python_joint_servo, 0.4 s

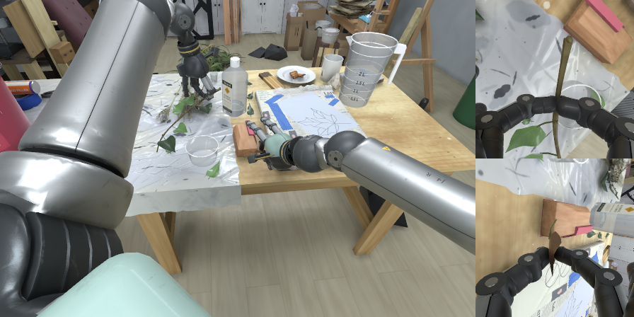R joints 83 -8 -96 70 -30 -14 95, 585 341 104, 35 71 -61, 28 54 79, 1, tips 0 -12 145, 23 85 142, 0 6 146, -23 85 142. L joints 116 30 134 42 73 47 -79, 608 590 172, 13 -14 -98, -16 -98 12, 0, tips 0 10 129, 23 -81 143, 0 -4 131, -23 -81 143. Torso joints 665. Camera 119 56 595, 56 45 -70, 63 -77 0
right.servo_j([1.446, -0.141, -1.678, 1.221, -0.526, -0.250, 1.662])
right.gripper.move(0.001)
right.move_thumb(0.000, -0.012, 0.145)
right.move_index(0.023, 0.085, 0.142)
right.move_middle(0.000, 0.006, 0.146)
right.move_ring(-0.023, 0.085, 0.142)
left.servo_j([2.032, 0.523, 2.331, 0.739, 1.277, 0.820, -1.370])
left.gripper.move(0.000)
left.move_thumb(0.000, 0.010, 0.129)
left.move_index(0.023, -0.081, 0.143)
left.move_middle(0.000, -0.004, 0.131)
left.move_ring(-0.023, -0.081, 0.143)
torso.move(0.665)

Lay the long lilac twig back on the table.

right.servo_j([1.386, -0.291, -1.736, 0.967, -0.546, -0.182, 1.614])
right.gripper.move(0.000)
right.move_thumb(0.000, -0.009, 0.143)
right.move_index(0.023, 0.083, 0.142)
right.move_middle(0.000, 0.000, 0.143)
right.move_ring(-0.023, 0.083, 0.142)
left.servo_j([1.993, 0.461, 2.249, 0.774, 1.271, 0.738, -1.665])
left.gripper.move(0.001)
left.move_thumb(0.000, 0.005, 0.125)
left.move_middle(0.000, -0.001, 0.130)
